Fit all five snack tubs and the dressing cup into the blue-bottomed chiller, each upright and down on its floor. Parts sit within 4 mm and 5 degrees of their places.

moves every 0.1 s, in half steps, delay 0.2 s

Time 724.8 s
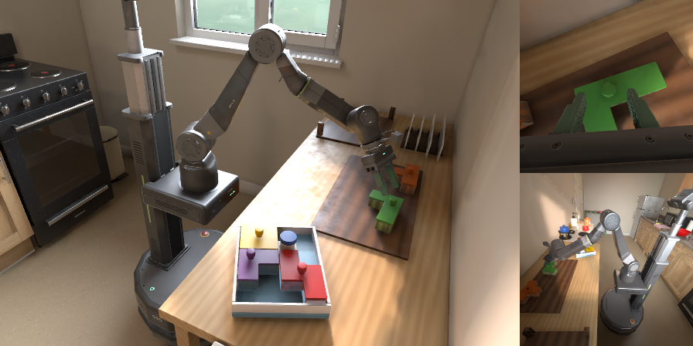C532 R603650471541581457428499430052e506555524

hold
hold
R497498499
R495498498
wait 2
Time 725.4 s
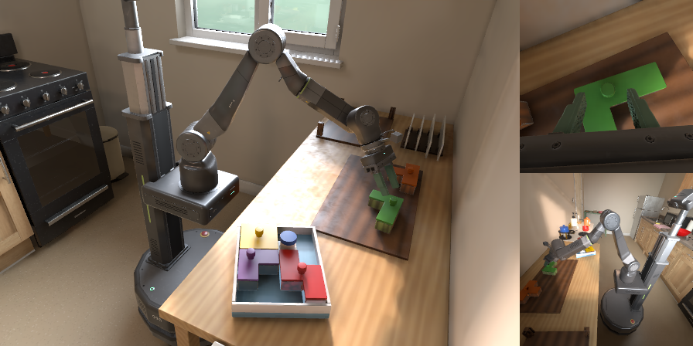C532 R603649470541581457429499430052e506555524

hold
R508522493
R513542484
R513540484
R509522490
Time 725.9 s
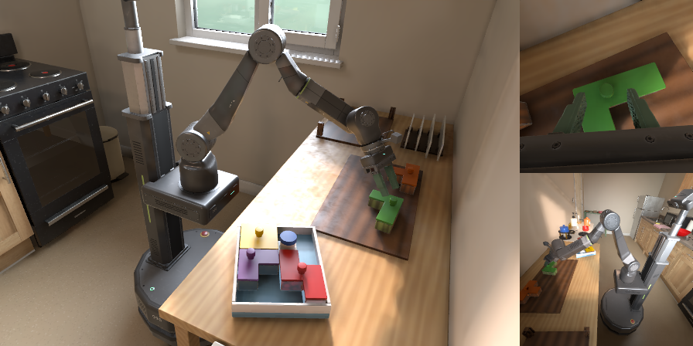C532 R603651470541581457429500430052e507556523

R504510494
hold
hold
R498498501501500497460
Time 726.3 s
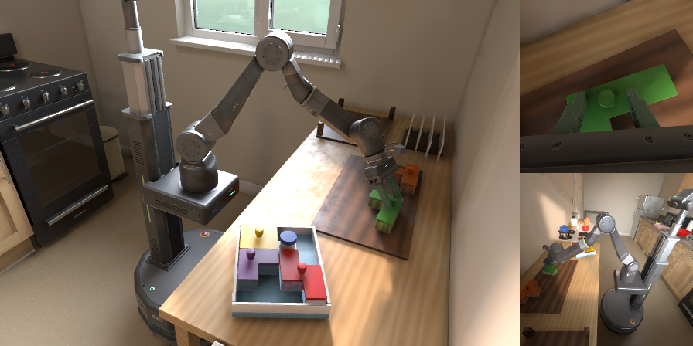C532 R606658467541581457429499430052e512560521

R498498501502500499460
R498498501500500500460
R498498501500500500460
R498498501500500500473
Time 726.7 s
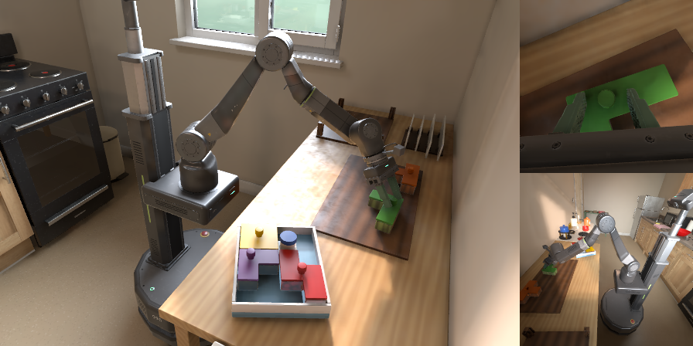C532 R606658467541581458428500430049e511560521

hold
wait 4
R496472500
R492442497
R479418489500496500500
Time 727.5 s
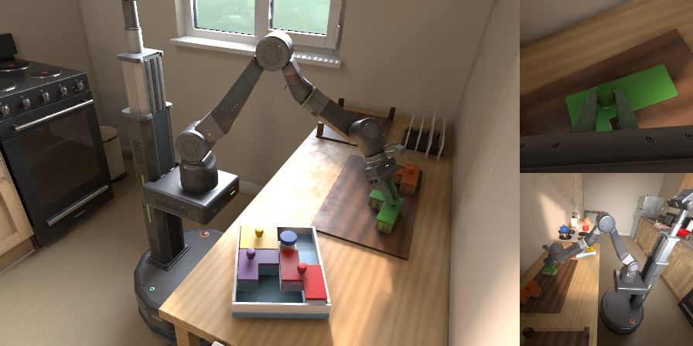C532 R606658467541581458428500430021e511560521

R461412479500492500500
R441422465499488498500
R427442458500484500500
R418464451500482500500
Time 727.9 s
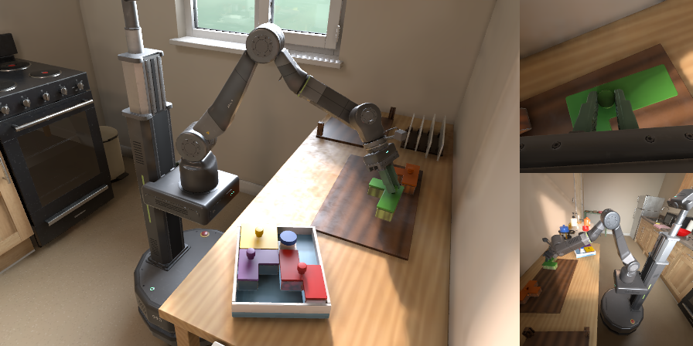C532 R602643464542581459431500428021e502553522

R413478448500482500500
R410490447498480501500
R410494447498480501500
R410496447500480500500
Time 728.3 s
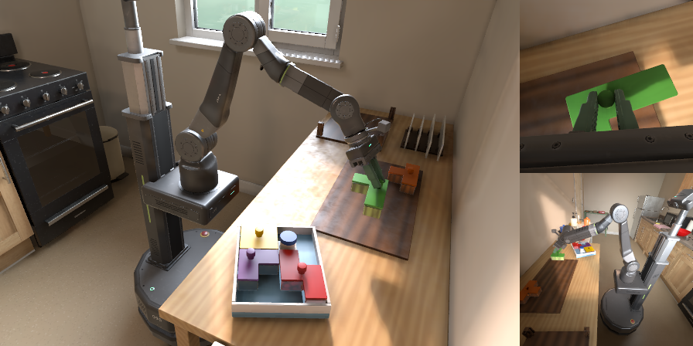C532 R585634454548581465441501419021e487546519

R411496449501480502500
R411498449499480503500
R411498449498480501500
R409500450500480500500
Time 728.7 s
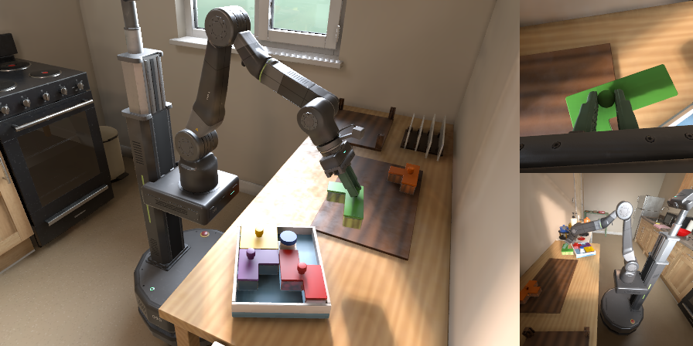C532 R565633442553581473454501411021e476542516

R411502449500482500500
R422502455498484501500
R436506463498486501500
R454510475499490503500
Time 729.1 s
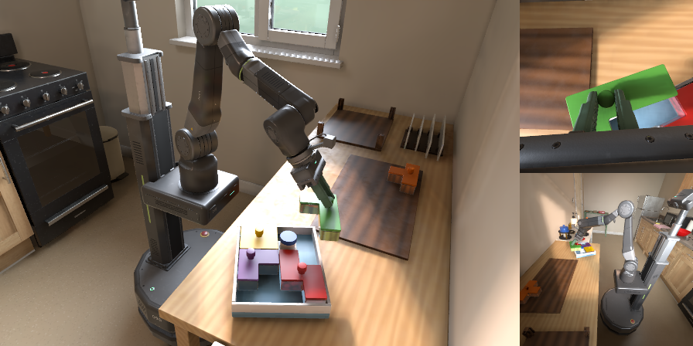C532 R546634431556580481467501406021e469542511

R471512486501494502500
R487506494500496500500
hold
hold
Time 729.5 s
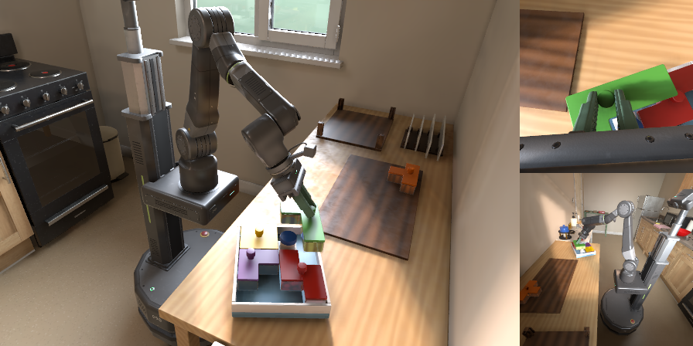C532 R536636425557581485475500403021e467542507

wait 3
R500498504
hold
R500496504
hold
